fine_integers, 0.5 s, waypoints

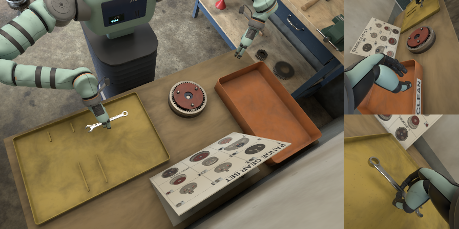R 450 -243 51, 0 0 -100, 100 2 0, 3, tips 15 27 90, 15 48 91, 5 38 53. L 430 386 168, 1 0 -100, -64 77 0, 20, tips 12 -23 104, 20 -55 106, 6 -56 105. Base. Camera 828 -257 890, -32 29 -90, 47 88 12
45038,-24278,5101,-22039,-22381,68,303,1509,2736,8991,1530,4841,9140,549,3758,5331,43022,38616,16772,-10677,29458,25,2025,1245,-2283,10434,2015,-5546,10563,573,-5589,10505,0,0,0

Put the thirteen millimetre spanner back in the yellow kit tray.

44985,-24275,1523,-22102,-22326,46,0,1574,3369,8651,1656,4232,8795,550,3765,5330,43031,38653,16772,-10679,29457,31,2022,1273,-2360,10435,1993,-5571,10564,571,-5594,10502,3,2,-3
